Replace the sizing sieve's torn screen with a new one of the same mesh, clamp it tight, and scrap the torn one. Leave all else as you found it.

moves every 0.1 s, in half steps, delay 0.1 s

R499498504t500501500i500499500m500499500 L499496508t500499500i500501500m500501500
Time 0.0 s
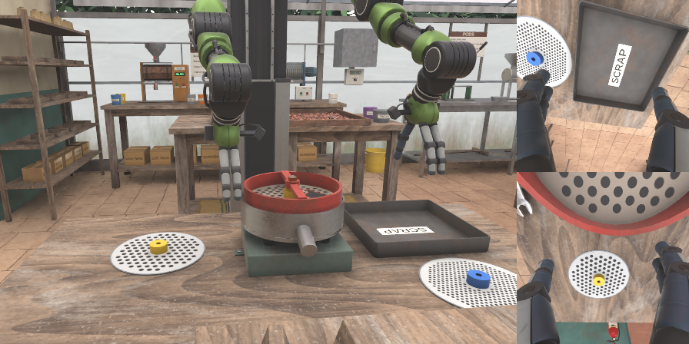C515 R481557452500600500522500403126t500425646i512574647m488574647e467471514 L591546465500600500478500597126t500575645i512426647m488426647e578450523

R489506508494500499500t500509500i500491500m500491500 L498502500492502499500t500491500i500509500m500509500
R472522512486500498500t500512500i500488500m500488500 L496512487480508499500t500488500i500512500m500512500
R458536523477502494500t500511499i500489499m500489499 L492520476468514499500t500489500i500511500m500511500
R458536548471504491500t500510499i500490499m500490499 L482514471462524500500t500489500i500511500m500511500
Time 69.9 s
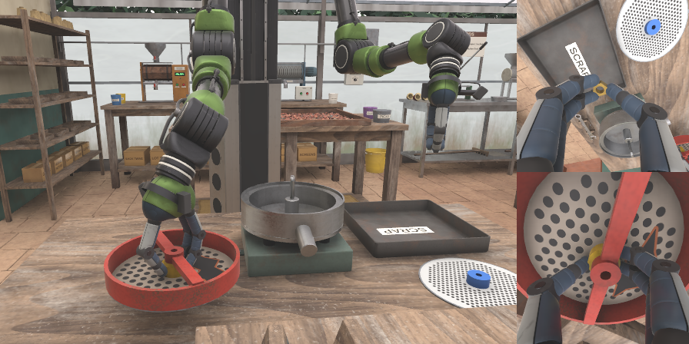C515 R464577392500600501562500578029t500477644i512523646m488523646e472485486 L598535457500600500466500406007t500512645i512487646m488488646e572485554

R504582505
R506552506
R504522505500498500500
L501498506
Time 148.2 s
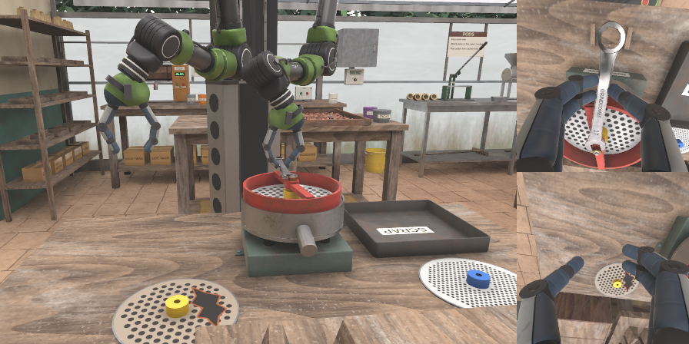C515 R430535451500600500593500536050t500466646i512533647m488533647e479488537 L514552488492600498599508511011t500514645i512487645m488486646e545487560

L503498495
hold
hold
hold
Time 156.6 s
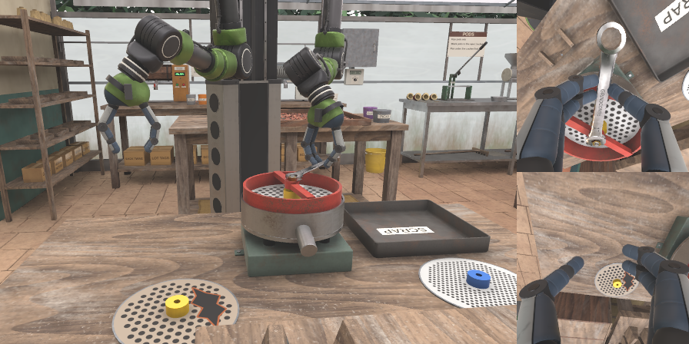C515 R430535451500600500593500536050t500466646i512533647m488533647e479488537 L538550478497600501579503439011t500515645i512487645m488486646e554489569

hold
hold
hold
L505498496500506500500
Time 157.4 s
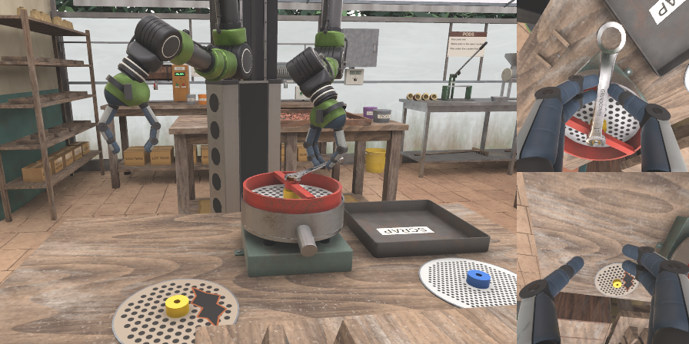C515 R430535451500600500593500536050t500466646i512533647m488533647e479488537 L540550475498600502573503432011t500514645i512487645m488486646e554489568

L527498470497538501500
L525496469498538499500t500477489i500516493m500522489
L524498468498538499500
L520498465500536500500
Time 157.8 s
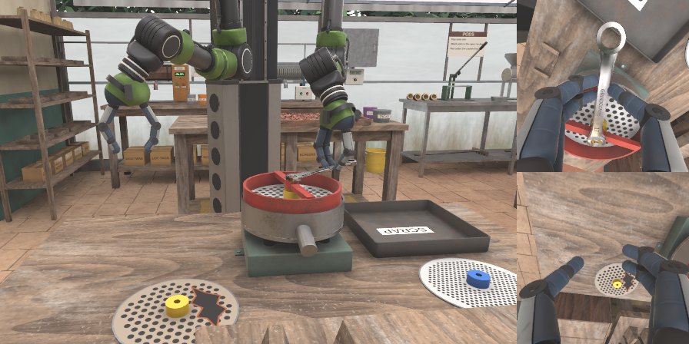C515 R430535451500600500593500536050t500466646i512533647m488533647e479488537 L544550470498600502556503417011t500514645i512487645m488486646e555489567

L518498466499538502500
L516498465499538502500
L514496464497538501500
L513498463498536499500
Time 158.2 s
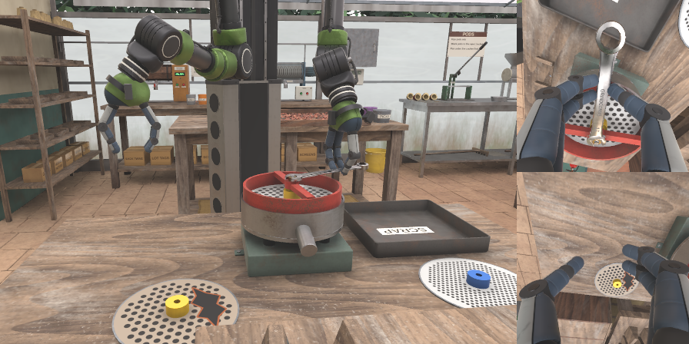C515 R430535451500600500593500536050t500466646i512533647m488533647e479488537 L548550463498600503536503407011t500514645i512487645m488486646e556488564

L510498463498536499500
L506498461500538500500
L505496463499536502500
L503496473499526502500
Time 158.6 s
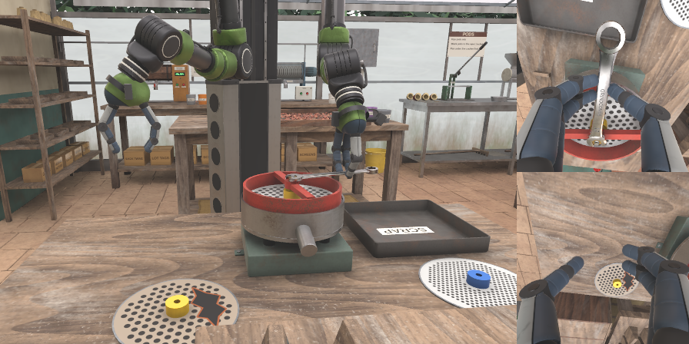C515 R430535451500600500593500536050t500466646i512533647m488533647e479488537 L549550456499600503514503401011t500514645i512487645m488486646e556487559

hold
L499498497
hold
hold
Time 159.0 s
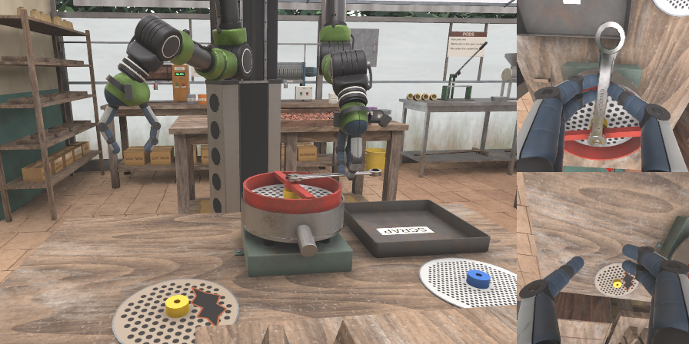C515 R430535451500600500593500536050t500466646i512533647m488533647e479488537 L550550454499600503506503400011t500514645i512487645m488486646e557486556

L501498506499496502500
L505498511500492500500
L513498513
L522498514
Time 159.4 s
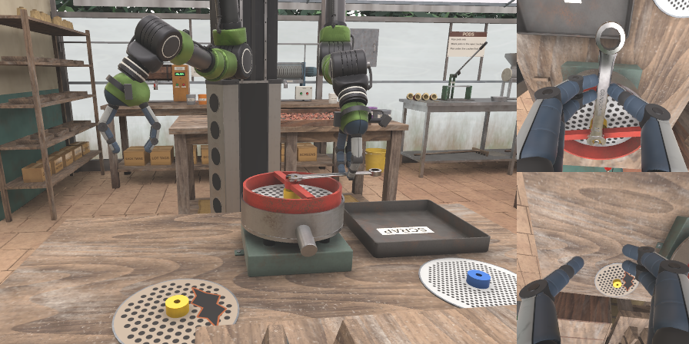C515 R430535451500600500593500536050t500466646i512533647m488533647e479488537 L550550454499600503508503400011t500514645i512487645m488486646e557486556

L527498513
L525498514499498502500
L516498520499490502500
L506498528500482500500
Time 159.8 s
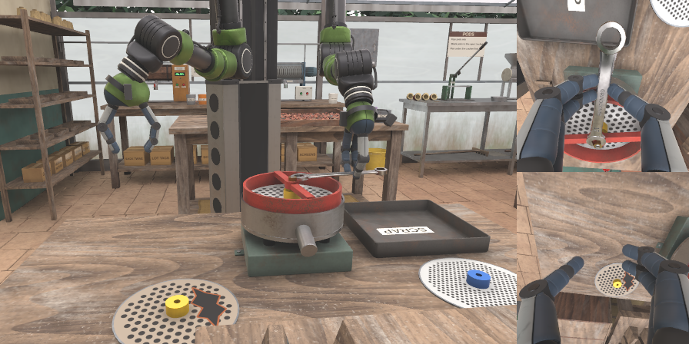C515 R430535451500600500593500536050t500466646i512533647m488533647e479488537 L554550456499600503509503400011t500514645i512487645m488486646e558487558

L495498540500470500500
L487498549500464500500
L483500556500458500500
L481498554500456500500
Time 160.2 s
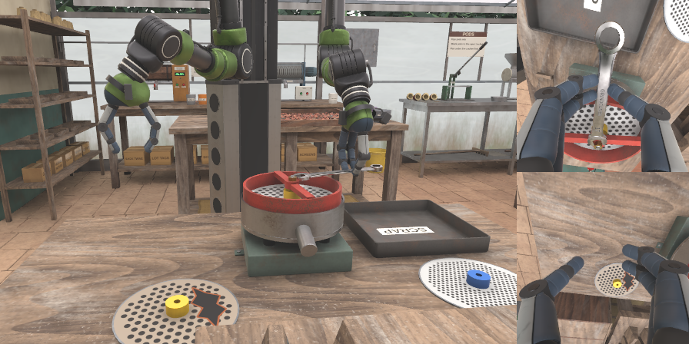C515 R430535451500600500593500536050t500466646i512533647m488533647e479488537 L553550462498600502526503404011t500514645i512487645m488486646e557488563

L478498552500454500500
L476498551500454500500
L470498550500456500500
L466498547500456500500
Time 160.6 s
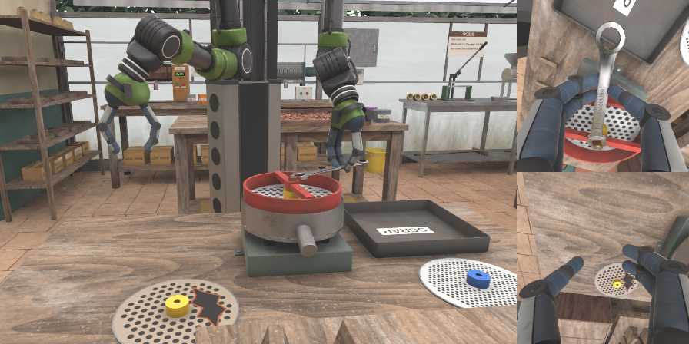C515 R430535451500600500593500536050t500466646i512533647m488533647e479488537 L549550471498600502551503414011t500514645i512487645m488486646e557490570

L463498545500456500500
L461498544500454500500
L459498540500454500500
L457498536502456501500
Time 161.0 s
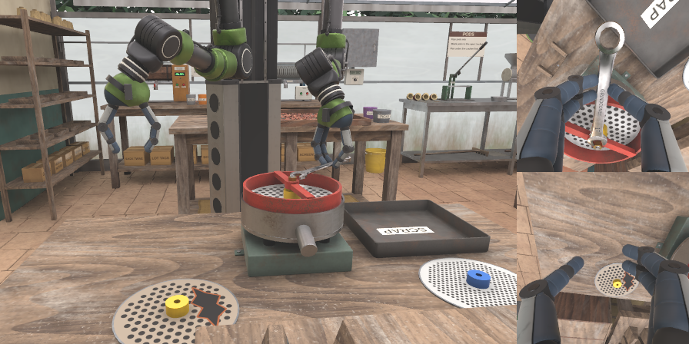C515 R430535451500600500593500536050t500466646i512533647m488533647e479488537 L543550479498600501572502431011t500514645i512487645m488486646e556490573

L456498534502458501500
L458498527502462501500
L465498520500470500500
L475498512500478500500
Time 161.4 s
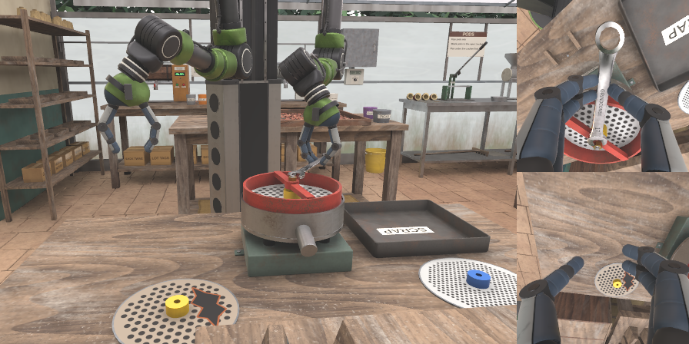C515 R430535451500600500593500536050t500466646i512533647m488533647e479488537 L536550484497600501587503450011t500514645i512487645m488486646e555490573

L487498506
hold
L499498502
hold
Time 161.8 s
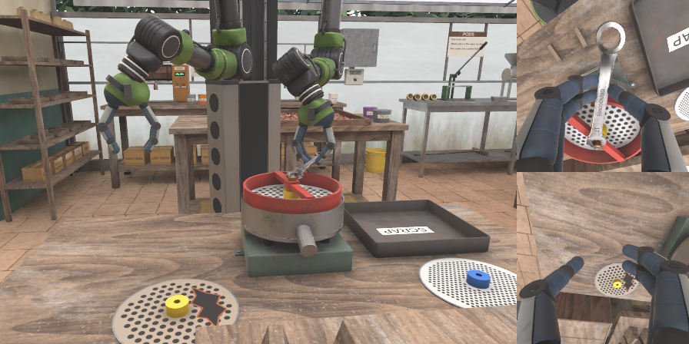C515 R430535451500600500593500536050t500466646i512533647m488533647e479488537 L533550485497600501590503457011t500514645i512487645m488486646e554490571

hold
L493498503499496502500
L489500505499492502500
L488500507500492500500i500515494m500523488
hold
L498498503
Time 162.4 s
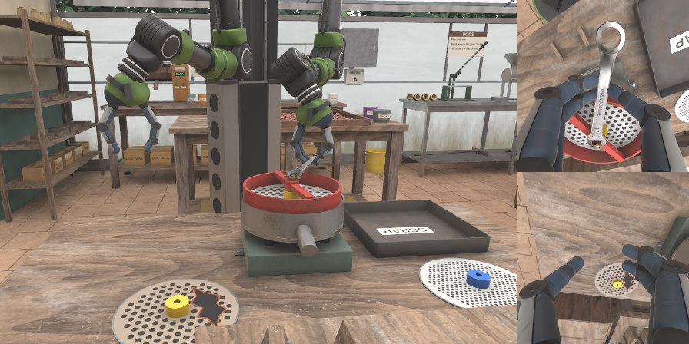C515 R430535451500600500593500536050t500466646i512533647m488533647e479488537 L532550485497600501591503459011t500514645i512487645m488486646e553490571

hold
hold
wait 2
L499498497
L499498494
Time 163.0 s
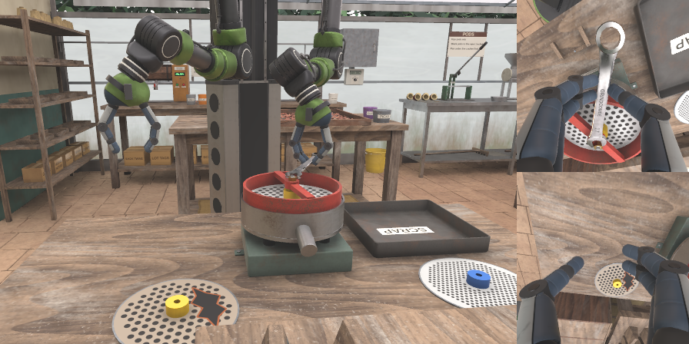C515 R430535451500600500593500536050t500466646i512533647m488533647e479488537 L532550485497600501592503460011t500514645i512487645m488486646e553489570

hold
hold
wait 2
L501498498
L500498493
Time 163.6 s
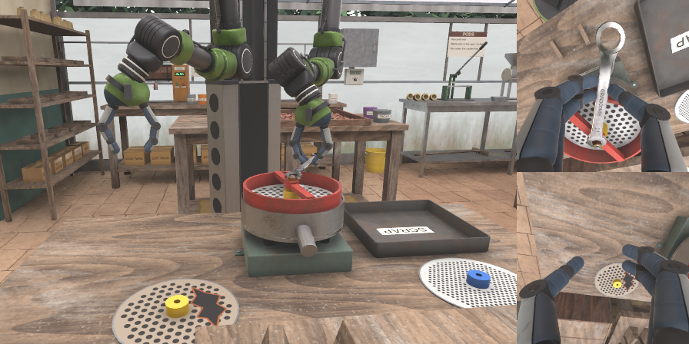C515 R430535451500600500593500536050t500466646i512533647m488533647e479488537 L531550484497600501592503460011t500514645i512487645m488486646e553489569

L497498486
L498498482
L497498486
hold
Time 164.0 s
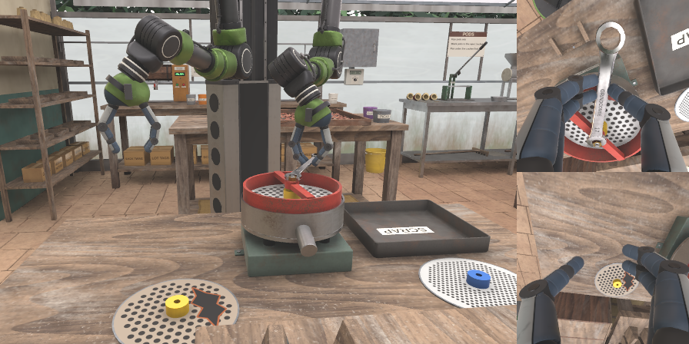C515 R430535451500600500593500536050t500466646i512533647m488533647e479488537 L531550482497600501592503460011t500514645i512487645m488486646e552489567

hold
hold
L507498500497506501500
L515498495497514501500
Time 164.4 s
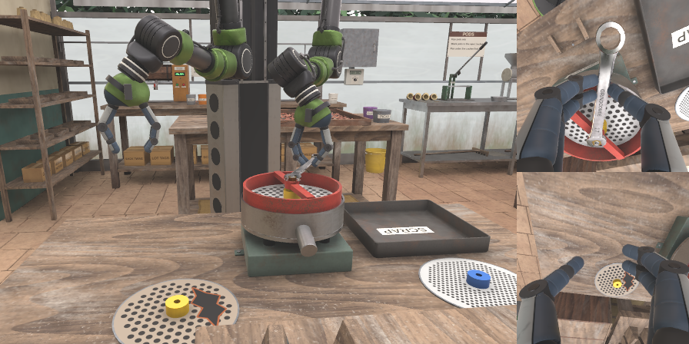C515 R430535451500600500593500536050t500466646i512533647m488533647e479488537 L531550481497600501592503460011t500514645i512487645m488486646e551489566

L524498489500524500500
L530498486500530500500
L534498481500534500500
L536498478497536501500
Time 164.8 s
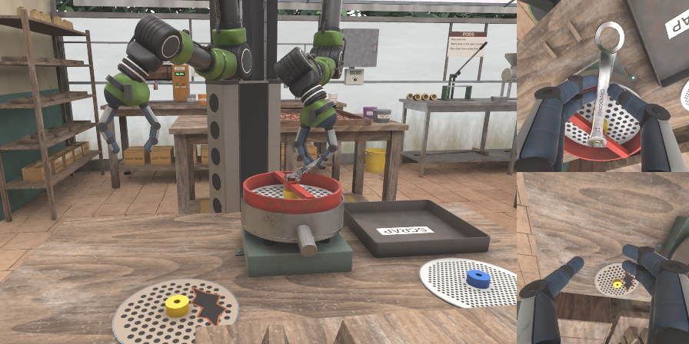C515 R430535451500600500593500536050t500466646i512533647m488533647e479488537 L535550479497600502585503447011t500514645i512486645m488486646e553489567

L535498475497538501500
L534498474497538501500
L532498473498538499500
L531498470498538499500
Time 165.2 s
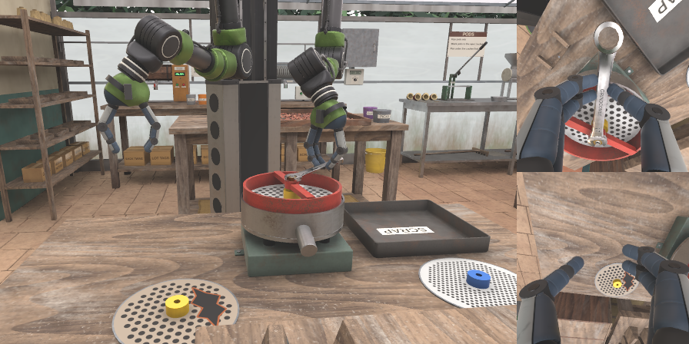C515 R430535451500600500593500536050t500466646i512533647m488533647e479488537 L540550475497600502571503430011t500514645i512486645m488486646e554489569

L529498467498538499500
L527496465497538501500
L526496464497538501500
L525496462497538501500
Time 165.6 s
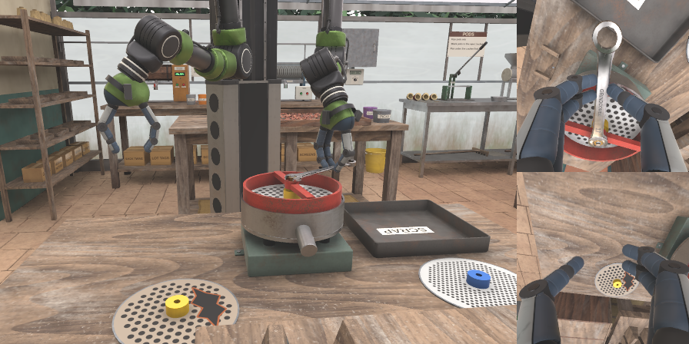C515 R430535451500600500593500536050t500466646i512533647m488533647e479488537 L544550469498600502553503416011t500513644i512485646m488485646e555489567

L522496459498538499500
L520498458498538499500t500479490i500518493
L517496459497538501500
L514496457497538501500
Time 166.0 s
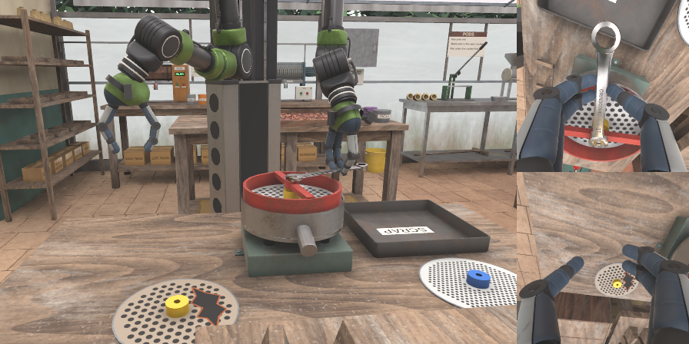C515 R430535451500600500593500536050t500466646i512533647m488533647e479488537 L548550463499600503533503406011t500513644i512485646m488485646e556488564

L512496456497538501500
L511496454497536501500
L509496465497526501500
Lt500481490
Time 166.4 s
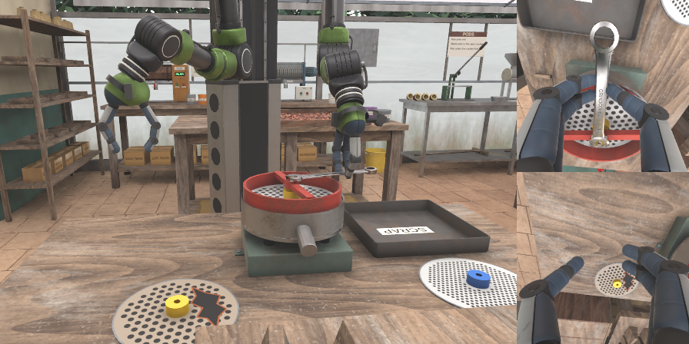C515 R430535451500600500593500536050t500466646i512533647m488533647e479488537 L549550457499600503512503401011t500512644i512484646m488485646e557487559

L503494488
hold
hold
L501496498499494502500
L499496504499490502500i500520492
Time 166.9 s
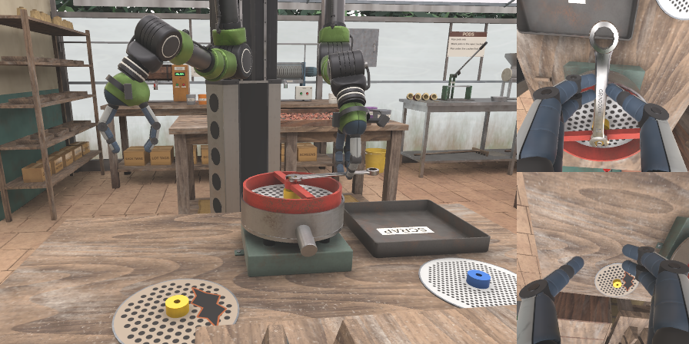C515 R430535451500600500593500536050t500466646i512533647m488533647e479488537 L550550456499600503509503400011t500512644i512484646m488484646e557487557

L501496510500488500500
L502496511498488499500
L508496513
L517498514
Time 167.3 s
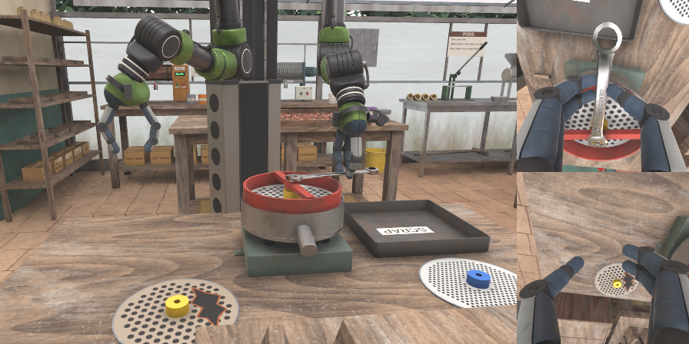C515 R430535451500600500593500536050t500466646i512533647m488533647e479488537 L550550457499600503515503401011t500513644i512485646m488485646e557487559

L528498516
L532496516
L531492515
L521490511
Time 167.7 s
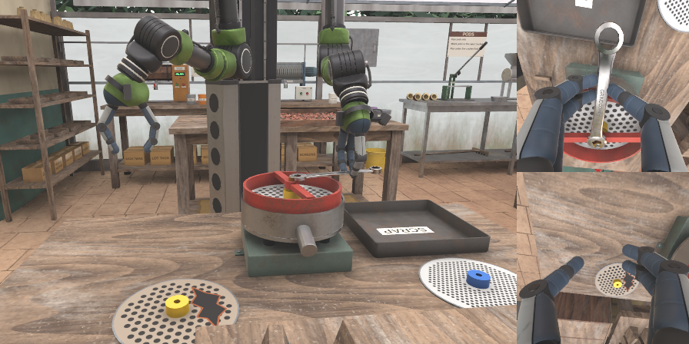C515 R430535451500600500593500536050t500466646i512533647m488533647e479488537 L553550459500600502516502401011t500514644i512486646m488485646e557488561

hold
L502494504
hold
L499498504502500501500
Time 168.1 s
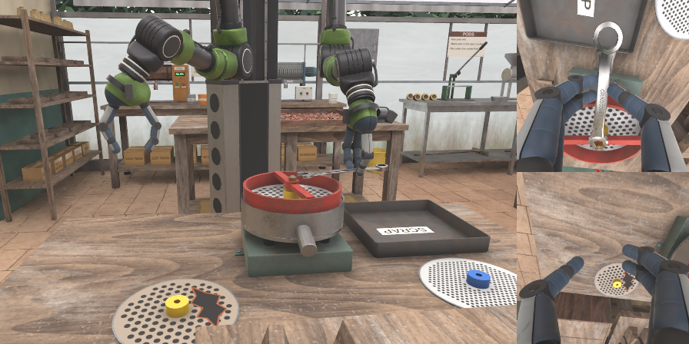C515 R430535451500600500593500536050t500466646i512533647m488533647e479488537 L556549460499600502516502401011t500514645i512486646m488486645e558488562

hold
hold
R515498481500496500500 L501486517
R529498457500490500500 L494478534499500502500
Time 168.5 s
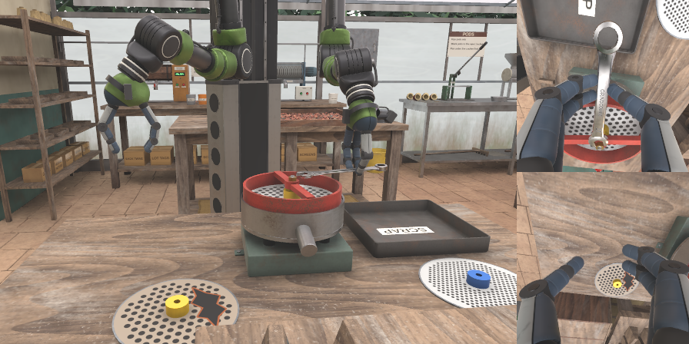C515 R430535451500600500593500536050t500466646i512533647m488533647e479488537 L556549460499600503516503401011t500514645i512486646m488486645e558488562

R549498422500484500500 L470480557499502502500
R564498396500480500500 L443488572
R576498377500476500500 L422494583499504502500
R580498371498474499500 L416498584498502503500
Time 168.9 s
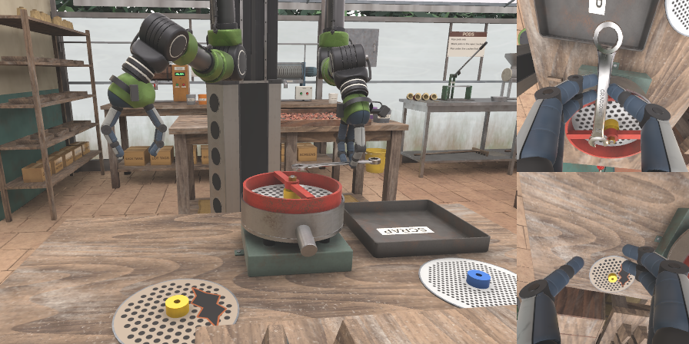C515 R437535439499600500590501543050t500466646i512533647m488533647e474490530 L552546468498600502516503401011t500514645i512486646m488486645e558490570

R582498367498472499500 L413498584499502504500
R582498367498472499500 L415500585499502504500
R582504367498472499500 L415498585
R579516372498472499500 L415500585499504504500
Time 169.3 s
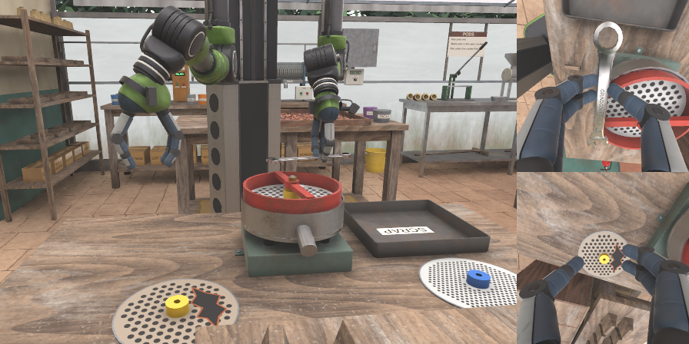C515 R450535416499600500582501557050t500466646i512533647m488533647e471490512 L537546482497600502514502401011t500514645i512486646m488486645e559491582

R568550389498472499500 L416506584
R555586412498474499500 L421518580
R535622447498476499500 L433542566501502503500
R516642475498480499500 L450568551501502503500
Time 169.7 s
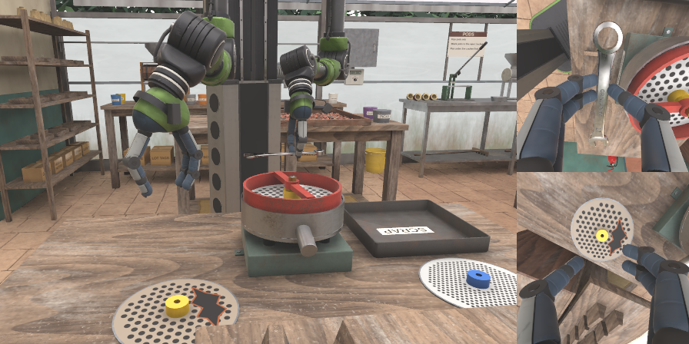C515 R462542396499600500572500570050t500466646i512533647m488533647e472488494 L523547496496600501513502401011t500514645i512486646m488486645e562490590

R503650495498482499500 L470590531
R499646504498484499500 L486602517
R499622504498488499500 L496606507
R498592506498492499500 L498606503499502502500
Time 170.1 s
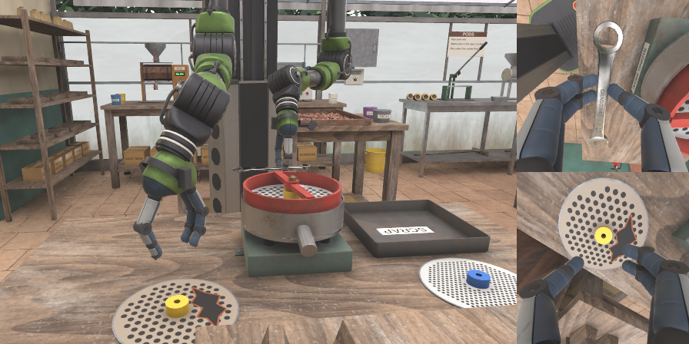C515 R465567392499600500563500578050t500466646i512533647m488533647e472486488 L516561502495600502512502401011t500514645i512486646m488486645e563490590

R499552504 L501606503
R499524504 L501602503
L501590503
L501574503
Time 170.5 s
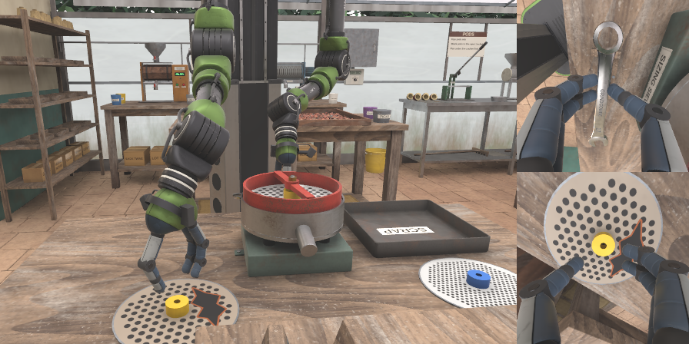C515 R465579392500600500560500580050t500466646i512533647m488533647e472484483 L516580502495600502511502401011t500514645i512486646m488486645e560491586

L501554503
L501536503
L499520502
L501508503
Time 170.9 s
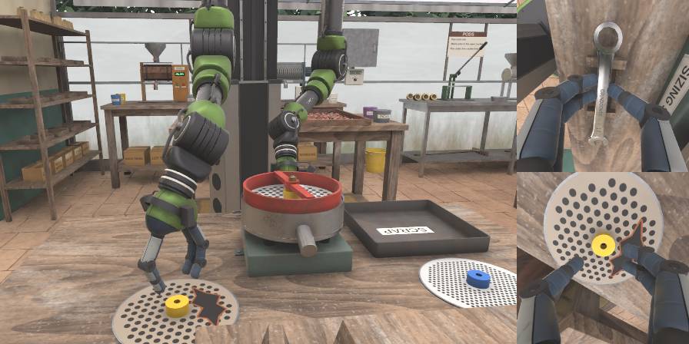C515 R465579392500600500560500580050t500466646i512533647m488533647e472484483 L516591502495600501511502401011t500514645i512486646m488486645e557491581

hold
hold
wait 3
R499496504
hold
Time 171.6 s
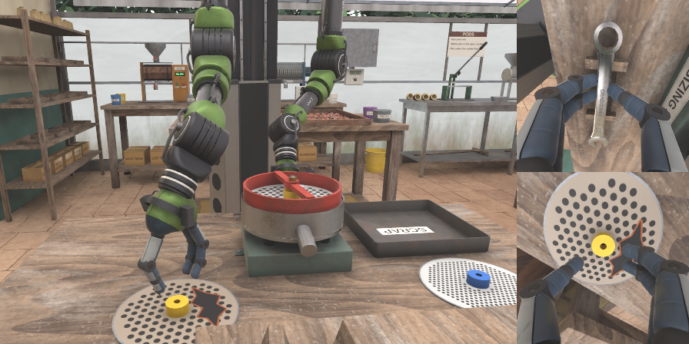C515 R465580392500600500560500580050t500466646i512533647m488533647e472484483 L516592502495600501511502401011t500514645i512486646m488486645e557491581

hold
hold
hold
R499516502500498500500t500501500i500499500m500499500
R497536501
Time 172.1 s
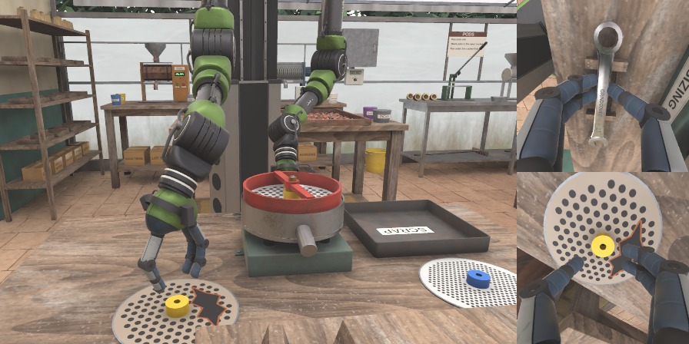C515 R464579392500600500560500580050t500466646i512533647m488533647e472484484 L516592502495600501511502401011t500514645i512486646m488486645e557491581

R496548502
R497550501i500499500 Lt500478489i500518492m500522489
R499544502
R499538502
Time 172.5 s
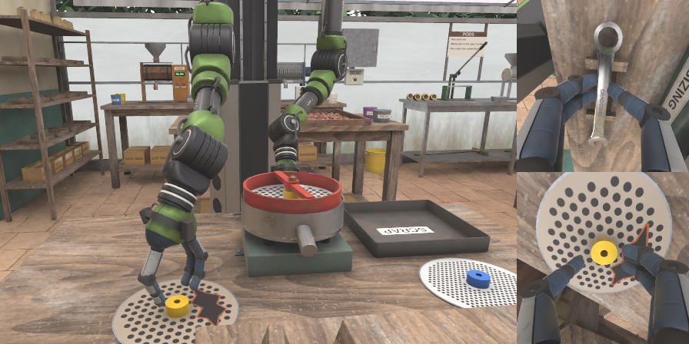C515 R464587392500600500560500580048t500467646i512532647m488532647e472482477 L516592502495600501511502401011t500514645i512486646m488486645e557491581

R501524503
hold
hold
hold
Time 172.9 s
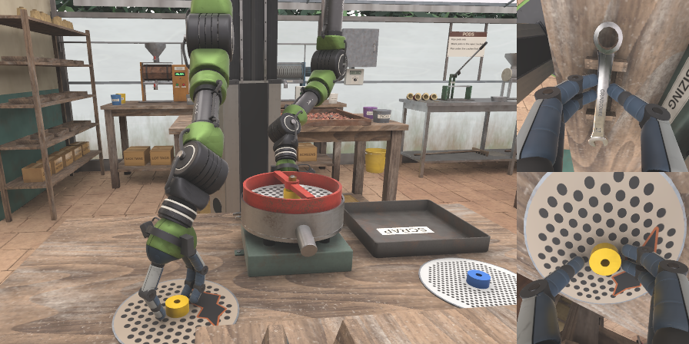C515 R464592392500600500560500580048t500467646i512532647m488532647e472478470 L516592502495600501511502401011t500514645i512486646m488486645e557491581

hold
R501500506t500509500i500491500m500491500 L501496503t500489495i500509496m500512495
R501502506t500512500i500487500m500487500 L499494502t500499500i500501500m500501500
Rt500512500i500488500m500488500 Lt500501500i500498500m500499500
Rt500504498i500496498m500496498 Lt500502500i500497500m500497500
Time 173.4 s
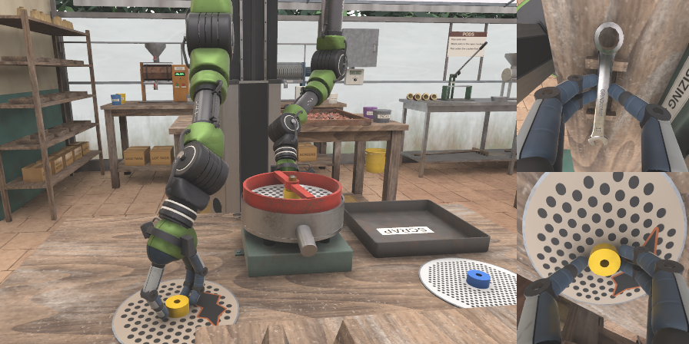C515 R464592392500600500559500580035t500474646i512526647m488526647e473477469 L516592502495600501511502401012t500515645i512486646m488485646e557491581

Rt500512495i500492496m500491496 L502496501t500503500i500496500m500497500
Rt500520491i500486494m500485494 L502492501t500508500i500492500m500492500
Rt500520492i500485495m500484495 L502468501t500511500i500490500m500490500
Rt500521492i500484495m500482495 L501438503500498500500
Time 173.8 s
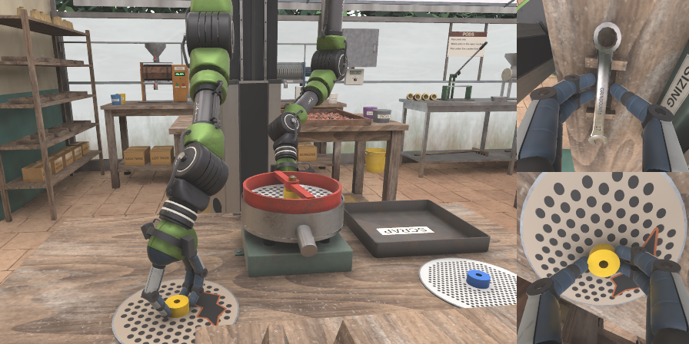C515 R464593392500600500559500580030t500476645i512523646m488524646e473477469 L516591502495600501511502401021t500520645i512481646m488481646e557491581

R501496503i500483495 L501402503500490500500i500495500
R501494503 L499374504500482500500i500497501m500497501
R499478502m500482494 L499354504500476500500
R499460502 L501344506501472498500t500501500
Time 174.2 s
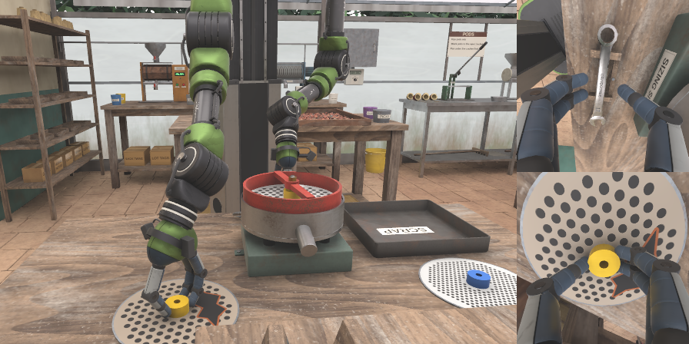C515 R464593392500600500559500580030t500477644i512523646m488524646e473477469 L516577502494600501516502401038t500528645i512473646m488473646e561491587

R499438502 L506338506501468498500
R501418503 L517342511501464498500
R501390503500494500500 L548360525501456498500
R502364504500488500500 L583388540501450498500
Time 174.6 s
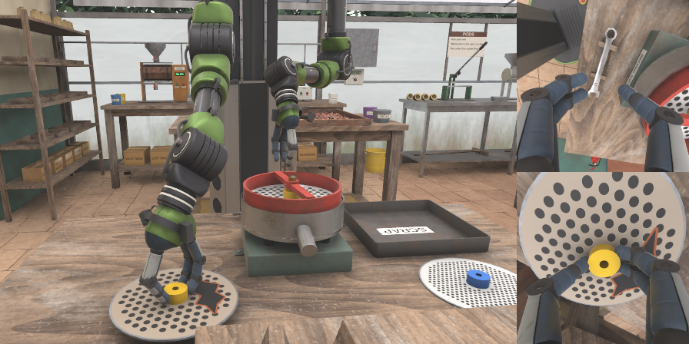C515 R464584392500600500560500580030t500477644i512523646m488524646e472483480 L517550503495600500533502406040t500529645i512472647m488472647e564490590

R507342504500484500500 L619428556501446498500
R515334510498480499500 L637464564502446497500
R537338527498476499500 L649488569502446497500
R563354546500470500500 L650498570501446496500
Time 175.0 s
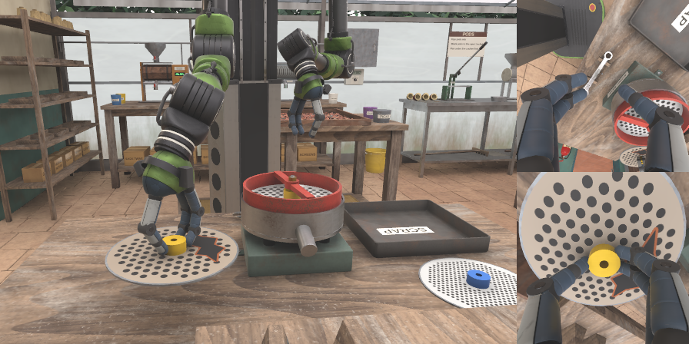C515 R465560393500600500553500585029t500477644i512523646m488524646e472487492 L534535510495600499559502420040t500529645i512472647m488472647e568489600

R593390566500468500500 L650500570501448496500
R616426581500466500500 L650502570501448496500
R633462592500466500500 L652502571502448497500
R640484597500468500500 L652502571502448497500
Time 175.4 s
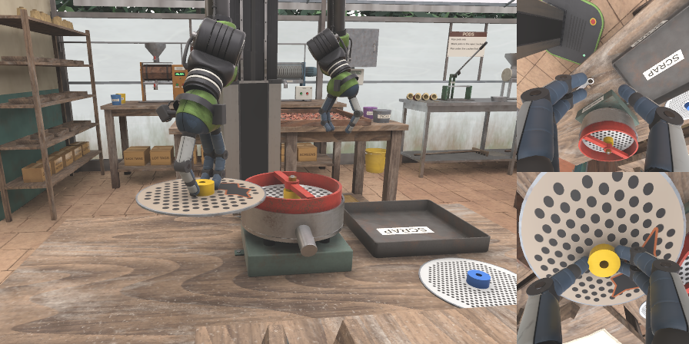C515 R478540402500600500537500593029t500477644i512523646m488524646e473490504 L559534521496600498581502441040t500529645i512472647m488472647e567485616

R642496598500468500500 L653502569502448497500
R642500598501470498500 L651502568501448496500
R642500598501468498500 L651502568501448496500
R643500599501470498500 L650502570502448497500
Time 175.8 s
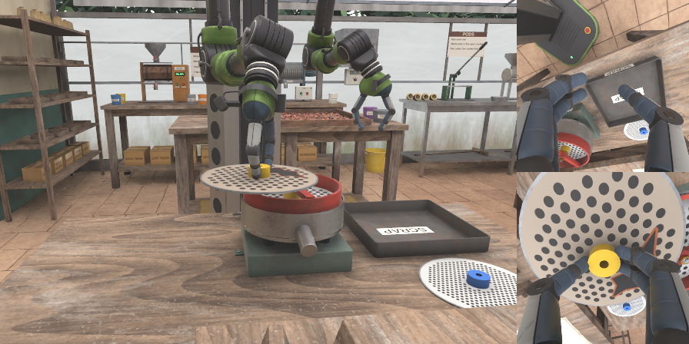C515 R503538418499600499518501598029t500477644i512523646m488524646e472491515 L585534532497600499595502469040t500529645i512472647m488472647e550482622

R644500597501468498500 L650504570502448497500
R643500599501470498500 L650504570502448497500
R644500597501468498500 L644502566502450497500
R645500600501468498500 L628502560504456498500
